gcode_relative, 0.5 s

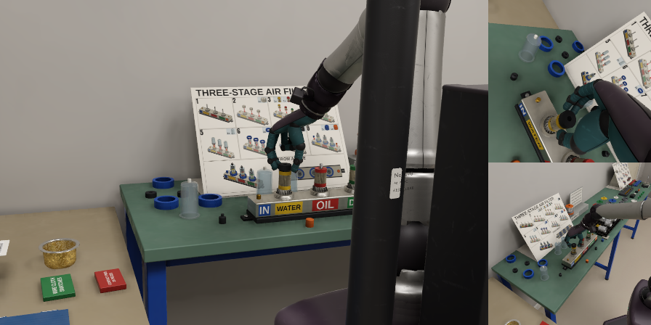R 530 -61 121, -1 -2 -100, 90 44 -2, 33, tips 15 23 124, 24 71 125, 6 71 125, -10 40 66, -22 39 59. Base. Camera -508 519 409, 88 -41 -23, -41 -91 2

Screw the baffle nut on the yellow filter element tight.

G91 G1 X1.0 Y-0.7 Z0.2 A0.4 B0.0 C50.6 S24.6
M100 (thumb) -0.1 3.9 0.0
M100 (index) 0.0 -3.5 0.0
M100 (middle) 0.0 -4.1 0.0
